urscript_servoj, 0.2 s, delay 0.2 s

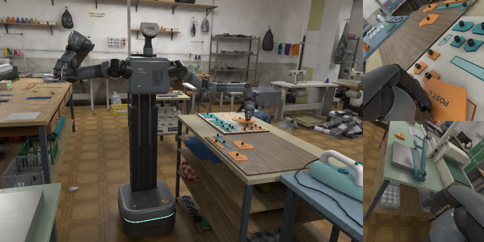R joints -37 69 73 139 77 -102 49, 331 -490 399, 0 0 -100, 82 -57 0, 96, tips 17 -13 122, 29 106 123, 6 107 125, -18 107 121. L joints -29 53 52 68 90 -82 -71, 202 742 57, 1 -1 -100, -97 25 -1, 3, tips 16 -36 123, 24 -57 124, 6 -55 124, -14 -43 56. Torso joints 710. Base. Camera 1869 -411 583, -90 33 -28, 34 94 4
servoj([-0.6494, 1.2052, 1.2736, 2.4224, 1.3360, -1.7885, 0.8559]) # right
rq_move(0) # right
set_thumb([0.017, -0.013, 0.122]) # right
set_index([0.029, 0.106, 0.123]) # right
set_middle([0.006, 0.107, 0.125]) # right
set_ring([-0.018, 0.107, 0.121]) # right
servoj([-0.4990, 0.9192, 0.9000, 1.1936, 1.5673, -1.4316, -1.2415]) # left
rq_move(246) # left
set_thumb([0.016, -0.036, 0.123]) # left
set_index([0.024, -0.057, 0.124]) # left
set_middle([0.006, -0.055, 0.124]) # left
set_ring([-0.014, -0.043, 0.056]) # left
set_torso([0.710])
set_base([0.000, 0.000, 0.0000])

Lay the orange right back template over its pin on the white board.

servoj([-0.6494, 1.2043, 1.2740, 2.4222, 1.3360, -1.7885, 0.8549]) # right
servoj([-0.3992, 1.0218, 0.8346, 0.9960, 1.6070, -1.5753, -1.5027]) # left
rq_move(255) # left
set_thumb([0.017, -0.044, 0.121]) # left
set_index([0.024, -0.053, 0.122]) # left
set_middle([0.006, -0.050, 0.121]) # left
set_base([0.000, 0.000, -0.0002])
